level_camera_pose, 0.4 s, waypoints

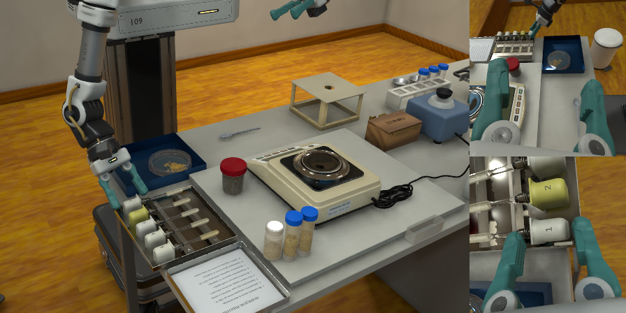R -194 612 818, 49 75 -44, -77 15 -62, 47. L 126 322 1134, -76 38 -53, -43 30 85, 72. Camera 657, 2 53 85, 100 -3 0
R451653455549575456423515438047 L532580534424538447457530585072

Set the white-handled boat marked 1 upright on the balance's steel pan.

R451653455550575456423515438028
